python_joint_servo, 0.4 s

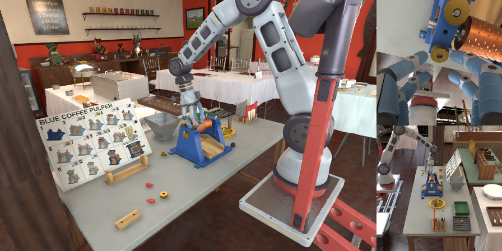R joints -8 22 109 -3 64 80, 736 48 190, -25 -8 -97, 33 -94 -1, 32, tips 18 -24 147, 18 24 147, -18 23 146, -18 -23 147. Torso joints 369. Base. Camera 107 699 550, 67 -64 -38, -70 -71 -3
arm.servo_j([-0.135, 0.381, 1.901, -0.051, 1.119, 1.395])
arm.gripper.move(0.032)
arm.move_thumb(0.018, -0.024, 0.147)
arm.move_index(0.018, 0.024, 0.147)
arm.move_middle(-0.018, 0.023, 0.146)
arm.move_ring(-0.018, -0.023, 0.147)
torso.move(0.369)
base.move(0.000, 0.000, 0.000)

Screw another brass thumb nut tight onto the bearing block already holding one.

arm.servo_j([-0.212, 0.326, 1.990, -0.285, 0.965, 0.620])
arm.move_middle(-0.018, 0.024, 0.147)
arm.move_ring(-0.018, -0.024, 0.147)
